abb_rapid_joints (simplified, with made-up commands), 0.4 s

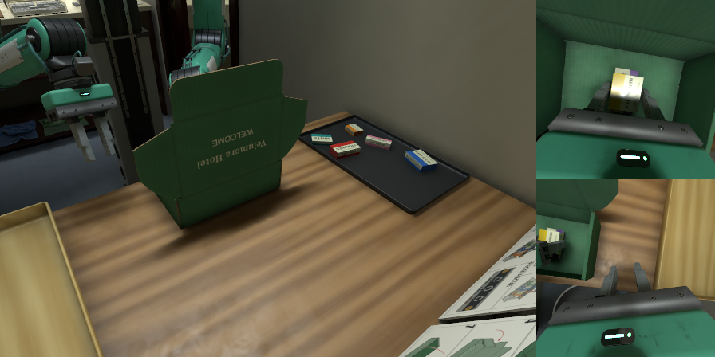R joints -7 17 -18 126 2 -87 4, 456 -211 911, 47 0 -88, 31 -94 17, 30. L joints 3 -4 -34 93 -15 -77 34, 500 4 796, 40 -1 -91, -1 -100 0, 59. Torso joints 795. Base. Camera 1086 -279 1279, -64 48 -61, 58 81 4
T_ROB_R: MoveAbsJ [-7.1,16.8,-18.1,125.6,2.4,-87.3,3.8], v10, fine, tool0;
T_ROB_R: g_MoveTo 30.4;
T_ROB_L: MoveAbsJ [3.0,-3.8,-33.8,93.0,-14.5,-77.5,33.7], v10, fine, tool0;
T_ROB_L: g_MoveTo 58.5;
Set_torso [794.7];
Set_base [0.0,0.0,0.0];

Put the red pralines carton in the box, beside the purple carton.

T_ROB_L: MoveAbsJ [3.3,-4.2,-33.2,99.8,-14.5,-84.5,32.0], v150, fine, tool0;
Set_base [0.1,0.0,0.0];
